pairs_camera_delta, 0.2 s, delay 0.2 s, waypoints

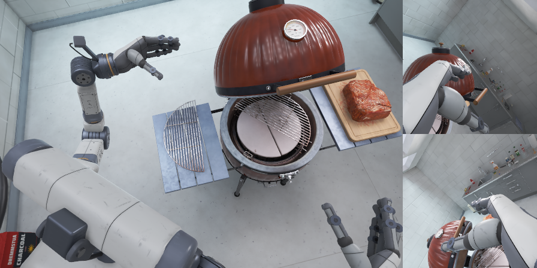R 266 138 438, -14 -82 56, 98 -19 -3, 94, tips 41 3 125, 22 111 122, 4 113 125, -13 109 121, -28 105 102. L -91 -201 645, 95 31 -8, -31 88 -35, 96, tips 15 12 123, 21 -106 124, 4 -106 125, -13 -107 122, -28 -104 102. Camera 2108, -7 -40 -91

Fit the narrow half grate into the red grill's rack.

R: grip=-64 thumb thumb_x=+18 thumb_y=+99 thumb_z=-50 index index_x=+5 index_y=+30 index_z=-23 middle middle_x=+0 middle_y=+39 middle_z=-21 ring ring_x=-4 ring_y=+33 ring_z=-21 little little_x=-11 little_y=+16 little_z=-14 | L: position x=+0 y=+0 z=+0
